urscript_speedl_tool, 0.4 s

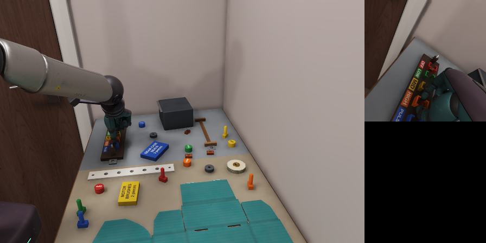R -235 452 789, -6 100 0, -9 0 100, 5, tips 15 33 123, 16 61 125, 6 43 72, -10 40 65, -21 39 58. Base. Camera 483, -1 45 89, 100 3 0

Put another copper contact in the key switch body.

speedl(in_tool([-0.079, -0.026, -0.101, 0.00, 0.00, 0.05]), a=5)
rq_move(228)
set_thumb([-0.002, -0.018, 0.004])
set_index([-0.004, 0.014, 0.003])
set_middle([0.000, -0.001, 0.009])
set_ring([0.000, 0.000, 0.007])
set_little([-0.001, -0.001, 0.008])
set_base([0.000, 0.000, 0.000])
